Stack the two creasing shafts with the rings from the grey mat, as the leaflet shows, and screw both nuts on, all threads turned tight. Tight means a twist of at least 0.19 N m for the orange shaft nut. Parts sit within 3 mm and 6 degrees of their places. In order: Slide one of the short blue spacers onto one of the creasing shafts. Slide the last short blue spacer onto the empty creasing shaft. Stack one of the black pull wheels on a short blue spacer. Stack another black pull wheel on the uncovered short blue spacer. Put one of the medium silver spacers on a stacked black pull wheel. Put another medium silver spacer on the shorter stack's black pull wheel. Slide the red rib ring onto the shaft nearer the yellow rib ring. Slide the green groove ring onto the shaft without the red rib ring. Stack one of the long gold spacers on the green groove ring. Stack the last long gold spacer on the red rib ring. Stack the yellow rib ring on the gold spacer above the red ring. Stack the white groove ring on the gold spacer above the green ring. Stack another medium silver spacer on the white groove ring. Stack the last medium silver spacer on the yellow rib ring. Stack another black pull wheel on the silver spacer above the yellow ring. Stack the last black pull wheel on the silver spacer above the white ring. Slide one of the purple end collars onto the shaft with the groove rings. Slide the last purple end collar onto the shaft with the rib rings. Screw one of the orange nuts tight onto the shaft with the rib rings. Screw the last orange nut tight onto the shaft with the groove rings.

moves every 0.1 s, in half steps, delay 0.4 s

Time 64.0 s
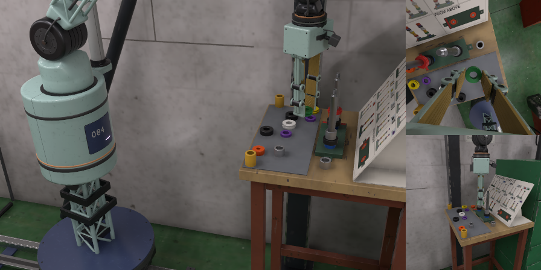C530 R564653560500600500430500428043e473502599

R561508511
R539510507
hold
R503502501
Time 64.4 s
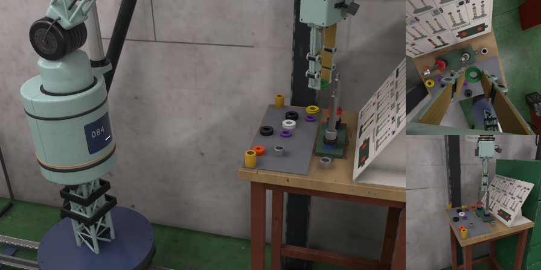C530 R575639562499600500430500428043e476504601

hold
hold
R500516500
R500532500
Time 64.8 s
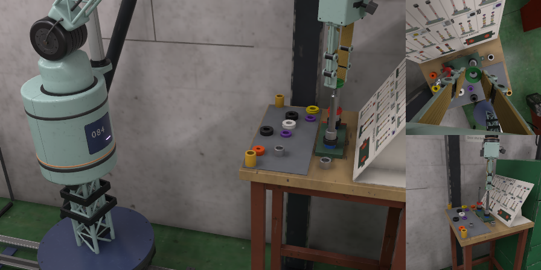C530 R584640564499600500430499428043e482510601

R500542500
R500542500
R500550500
R500562500
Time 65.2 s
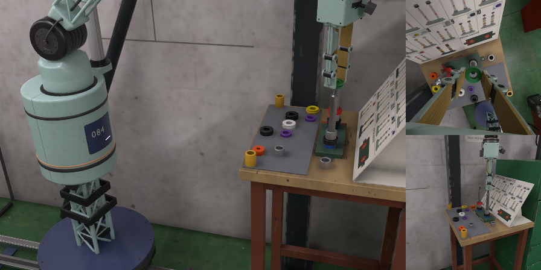C530 R584643564500600500430500428043e483511601

R500576500
R500588500
R500584500
R500570500
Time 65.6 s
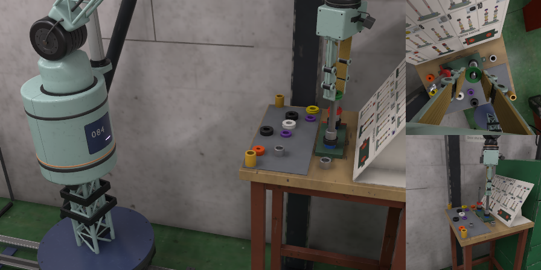C530 R584653564499600500430500428043e487515599

R500550500
R497534499
R498516501
hold
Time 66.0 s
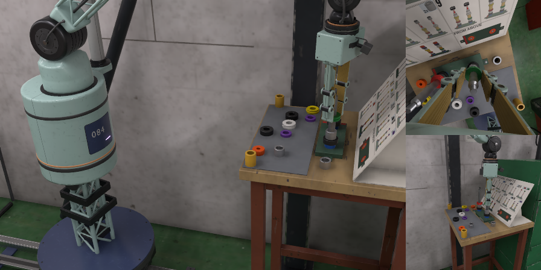C530 R584671564499600500430499428043e493522597

R500500500
hold
R500500500500500500514
hold
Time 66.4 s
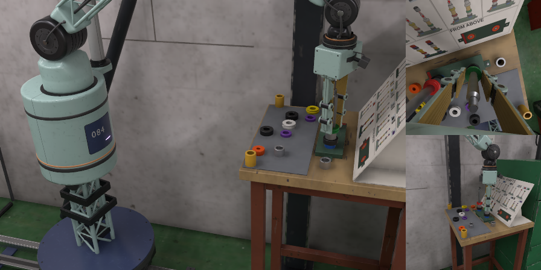C530 R584677564500600500430500428043e494524597

hold
hold
R497500502
R483496517
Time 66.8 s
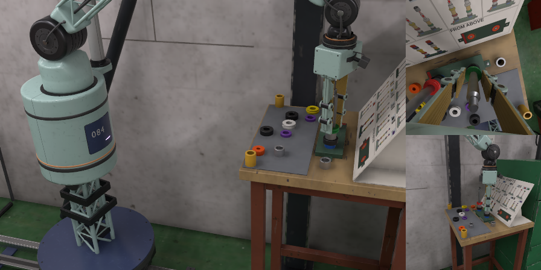C530 R584677564500600500430500428044e494524597

R463492531
R433492527
R412494510500500500491
R399500487
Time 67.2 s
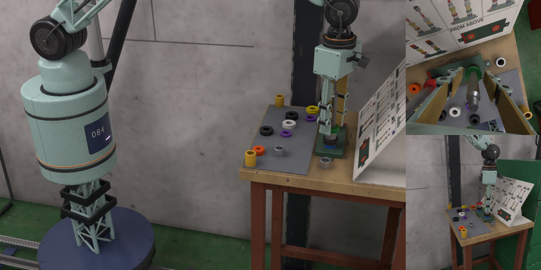C530 R584677564500600500430500428057e494524597

R400504467
R400508457
R401508454
R401510454
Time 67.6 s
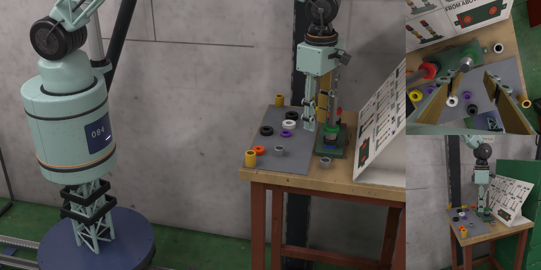C530 R568676568501600499430500428056e483511599

R402512453
R406512455
R414512460
R435510469
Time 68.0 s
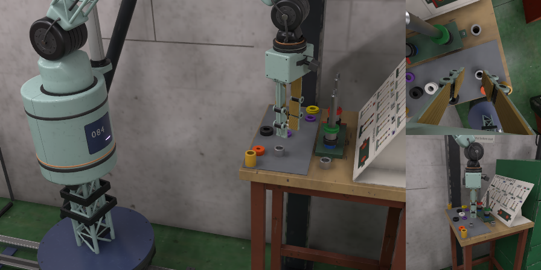C530 R546678559502600500430501428048e473504592

R458506481
R479504490
hold
hold
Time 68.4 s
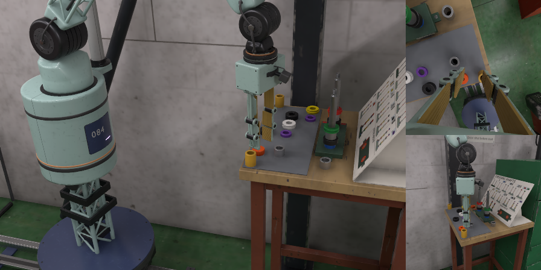C530 R527680551502600501430501428048e464501586

hold
R500516500
R499532503
R501540502
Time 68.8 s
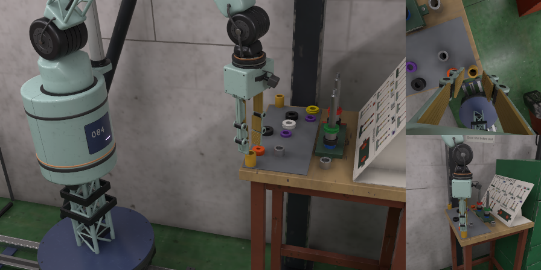C530 R523681549501600500430501428048e464501585

R500534500
R500526500
R500518500
R500508500
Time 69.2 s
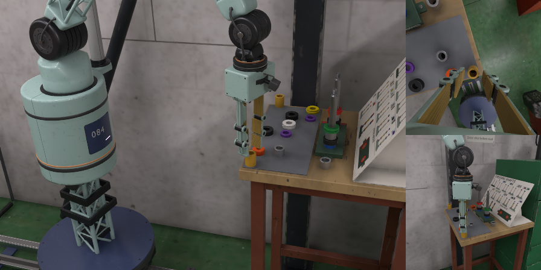C530 R522686549499600500430500428048e467504583

hold
hold
R500500500500500500477
R500500500
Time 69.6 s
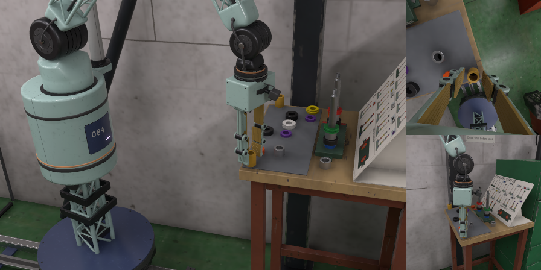C530 R523691549500600500430500428048e469506582

hold
hold
hold
hold
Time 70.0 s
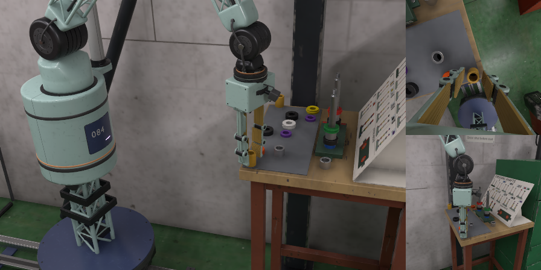C530 R523691549500600500430500428047e469506582

R500496500
R500476500
R503450501
R516424506500502500500
R533412509500506500500
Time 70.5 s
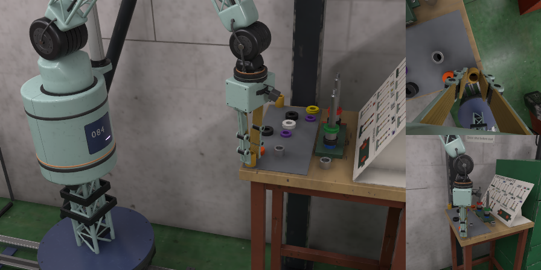C530 R523691549500600500430500428031e469506582

R551408511501510502500
R562412513501510502500
R569416516501510502500
R570418517500510500500
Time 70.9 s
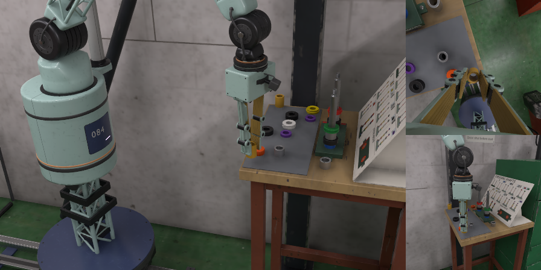C530 R525678550501600500430500429031e463499588

R573418518502510499500
R574422519502508499500
R579428519502508499500
R587438520502510499500
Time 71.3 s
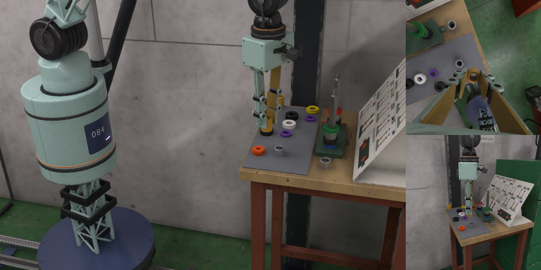C530 R538659553499600499424499435031e461495595

R595452522502510499500
R601468523499510498500
R601486523499510498500
R592502521501508497500
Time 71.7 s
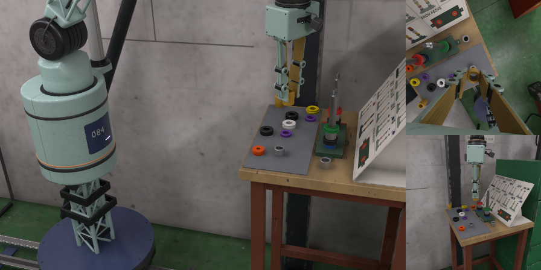C530 R554642557499600500420499440031e465496599

R572510516499506496500
R548512513
R523506506
R509504499
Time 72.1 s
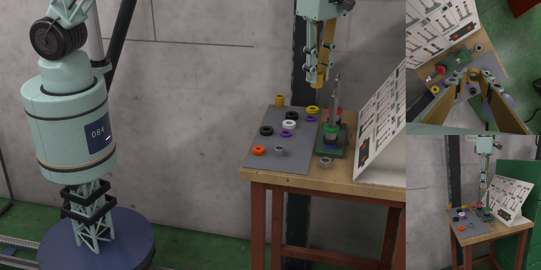C530 R575636562498600500416498446031e478506601

hold
R500500500502502499500
hold
hold
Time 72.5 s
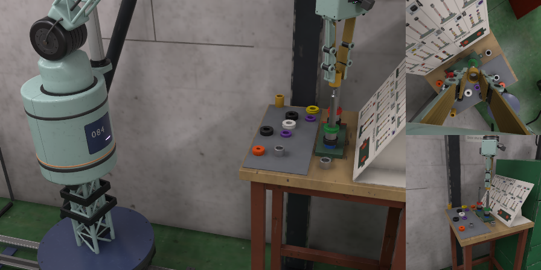C530 R584637564499600499415499448031e482509602

R500516500
R500532500
R500540500
R500536500
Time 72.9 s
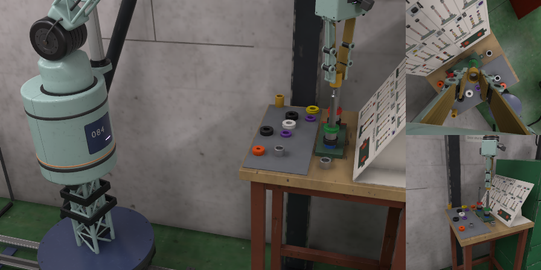C530 R584637564500600500414500449031e481509601

R500542500
R500554500
R500570500
R500576500
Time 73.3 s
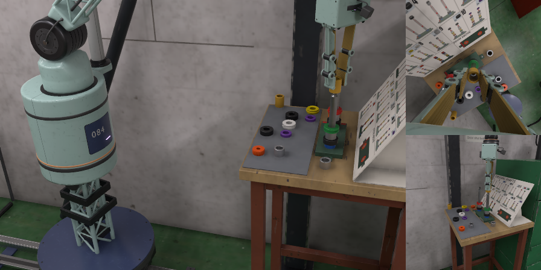C530 R584643564500600500414500449031e483511601

R500574500
R500564500
R500544500
R498530501
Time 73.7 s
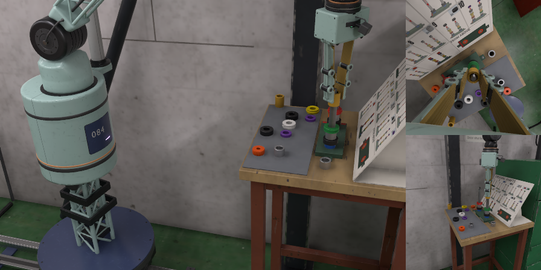C530 R584657564499600500414500449031e488517599

R498512501
hold
hold
R500500500500500500517
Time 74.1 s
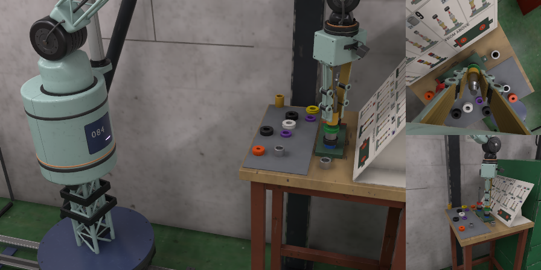C530 R584670564499600500414500449031e492521598

hold
hold
hold
hold
hold
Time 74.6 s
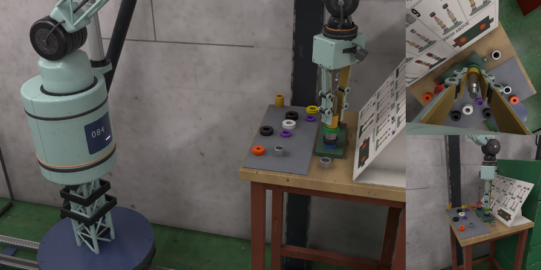C530 R584670564500600500414500449031e492521598

R494498512
R479494534
R466492560500494500500
R459498584500484500500
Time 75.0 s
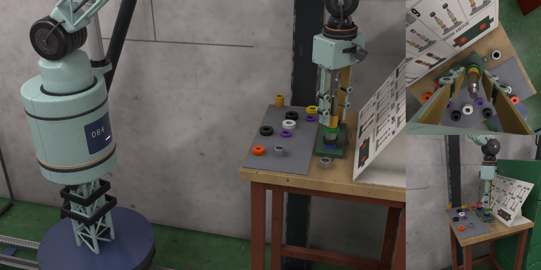C530 R584670564500600500414500449048e492521598

R462506599500476500500
R463512605499470503500
R466516609499470503500
R468520609502470503500
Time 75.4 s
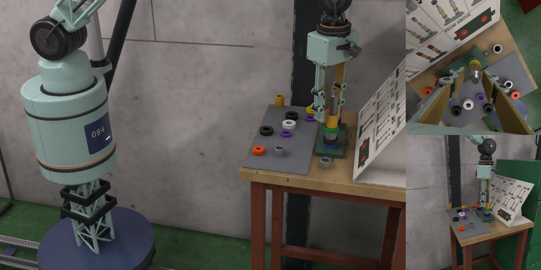C530 R579669573501600500416501446048e488514604

R467518608504468502500
R466520606504468502500
R467520608502470503500
R468520609502470503500
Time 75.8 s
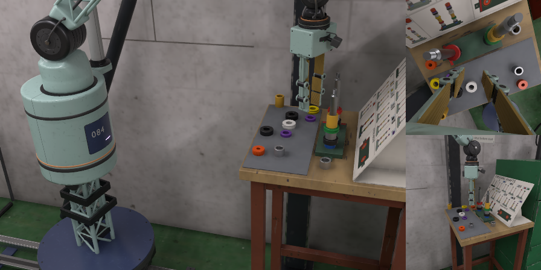C530 R571673596501600499429500429048e485508618

R468520605504470502500
R470518598503472501500
R475514583503478501500
R482510561504486502500
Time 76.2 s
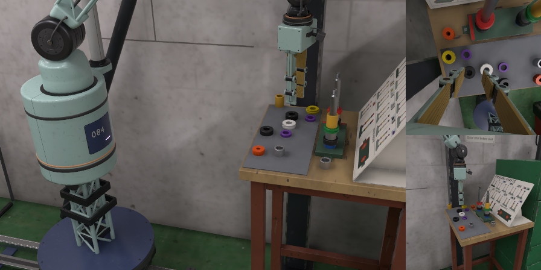C530 R564677619500600499448499415048e484505631

R491506536504492502500
R497504514
hold
R499500498503500501500
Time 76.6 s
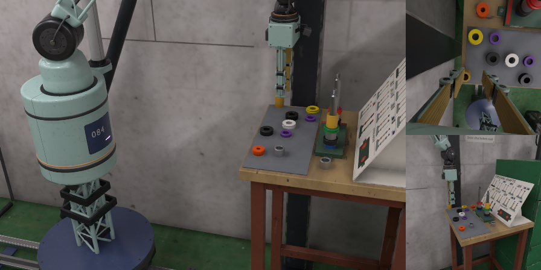C530 R559680638501600498464499407048e484504640

hold
R500510500
R500524500
R500536500
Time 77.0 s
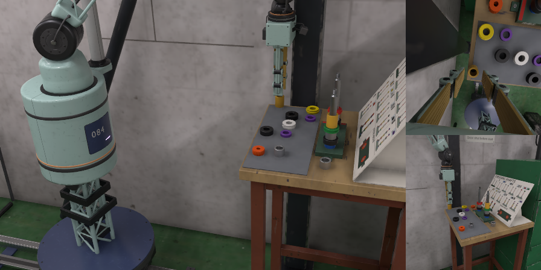C530 R557681642500600499467499406048e484504642

R500536500
R500530500
R500524500
R500512500
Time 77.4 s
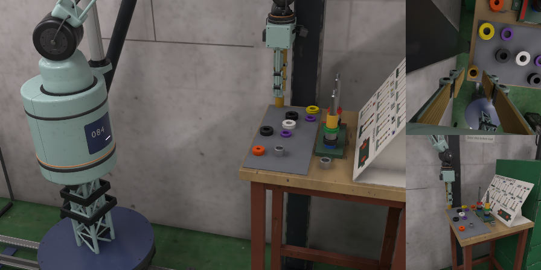C530 R557683642500600500468500405048e485506642

R500504500
hold
R500500500500500500477
hold
